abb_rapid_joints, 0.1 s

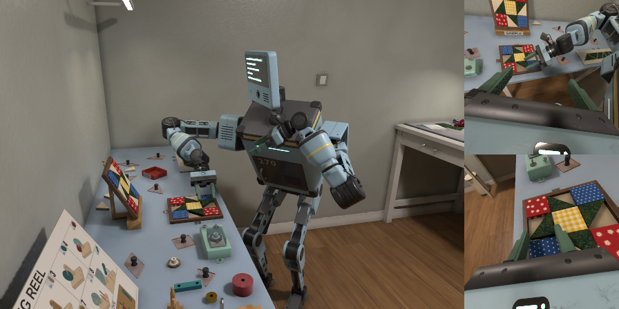R joints -44 117 66 135 -143 31 57, 507 -144 33, 58 58 -56, 70 -71 -2, 50. L joints 108 28 -34 136 -96 85 29, 391 18 249, 27 -80 -54, -94 -34 3, 110. Torso joints 254. Base. Camera 1530 599 637, -81 -49 -31, -52 85 0
T_ROB_R: MoveAbsJ [-43.5,116.5,65.5,134.8,-142.6,31.2,57.1], vmax, fine, tool0;
T_ROB_R: g_MoveTo 50.1;
T_ROB_L: MoveAbsJ [107.9,27.6,-33.6,136.1,-96.4,84.8,29.5], vmax, fine, tool0;
T_ROB_L: g_MoveTo 110.0;
Set_torso [253.9];
Set_base [0.0,0.0,0.0];

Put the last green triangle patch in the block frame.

T_ROB_R: MoveAbsJ [-43.2,115.9,65.2,135.0,-142.3,30.8,56.5], vmax, fine, tool0;
T_ROB_R: g_MoveTo 44.4;
Set_base [0.0,0.2,0.0];
